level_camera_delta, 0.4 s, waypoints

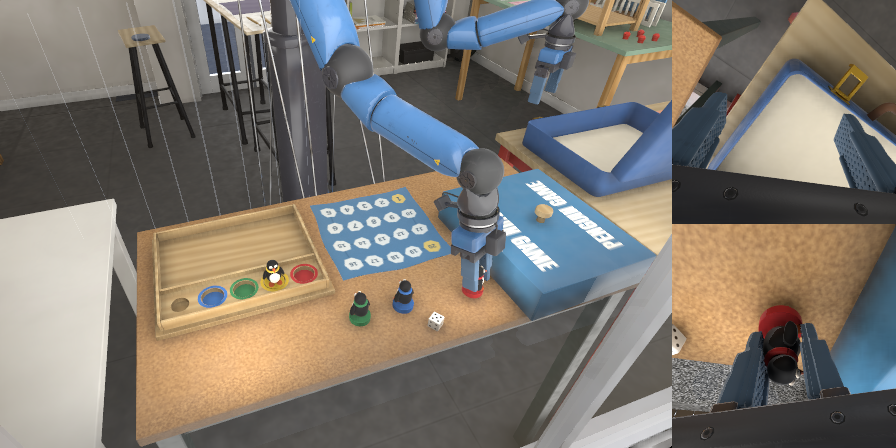R 265 609 574, 14 98 -14, 73 0 69, 30. L 564 485 1145, 0 100 0, 70 0 71, 94. Base. Camera 655, 0 64 77, 100 0 0

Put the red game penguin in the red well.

R482438503500500500470 L500500500 B500500501
